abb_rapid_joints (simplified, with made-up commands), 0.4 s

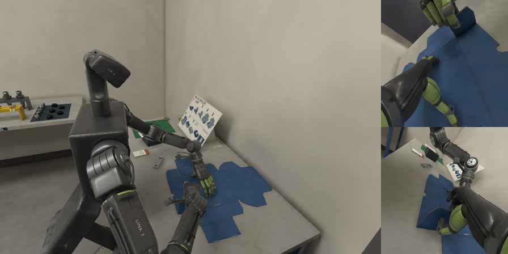R joints 25 59 -55 122 85 -35 -39, 329 -88 852, 7 34 -94, 23 91 34, 30, tips 15 15 107, 16 78 107, 6 44 75, -10 40 66, -21 39 60. L joints 41 27 -59 93 67 -61 -32, 436 16 797, 2 -1 -100, -17 99 -2, 96, tips 15 37 106, 21 -130 107, 4 -131 107, -13 -131 105, -30 -124 85. Torso joints 430. Base. Camera 96 -727 1569, 30 84 -45, 95 -31 5
T_ROB_R: MoveAbsJ [25.3,58.6,-54.6,122.4,85.4,-35.4,-38.7], v10, fine, tool0;
T_ROB_R: g_MoveTo 30.3;
T_ROB_R: Set_thumb [15.3,15.4,107.0];
T_ROB_R: Set_index [16.2,77.6,107.2];
T_ROB_R: Set_middle [6.0,43.8,74.7];
T_ROB_R: Set_ring [-10.0,40.1,66.5];
T_ROB_R: Set_little [-20.9,38.9,59.8];
T_ROB_L: MoveAbsJ [41.4,27.0,-59.0,93.4,66.6,-61.5,-32.1], v10, fine, tool0;
T_ROB_L: g_MoveTo 96.0;
T_ROB_L: Set_thumb [15.0,37.0,105.5];
T_ROB_L: Set_index [21.0,-130.1,107.1];
T_ROB_L: Set_middle [3.9,-131.5,107.4];
T_ROB_L: Set_ring [-12.7,-131.0,104.8];
T_ROB_L: Set_little [-30.3,-124.0,84.7];
Set_torso [429.9];
Set_base [0.0,0.0,0.0];

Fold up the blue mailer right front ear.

T_ROB_R: MoveAbsJ [23.2,50.6,-54.0,127.5,48.2,-46.5,0.0], v80, fine, tool0;
T_ROB_R: g_MoveTo 29.7;
T_ROB_R: Set_thumb [16.3,15.4,107.0];
T_ROB_R: Set_index [16.5,78.0,107.2];
T_ROB_R: Set_middle [6.0,43.8,73.8];
T_ROB_R: Set_ring [-10.1,39.4,66.1];
T_ROB_R: Set_little [-20.5,38.9,59.8];
T_ROB_L: MoveAbsJ [41.4,26.1,-60.3,91.5,65.3,-62.5,-31.5], v30, fine, tool0;
T_ROB_L: Set_thumb [16.0,31.9,108.7];
T_ROB_L: Set_index [21.0,-129.2,107.8];
T_ROB_L: Set_middle [2.9,-115.6,115.4];
T_ROB_L: Set_ring [-12.6,-131.1,104.7];
T_ROB_L: Set_little [-30.5,-124.5,83.8];
Set_base [0.0,0.1,0.0];
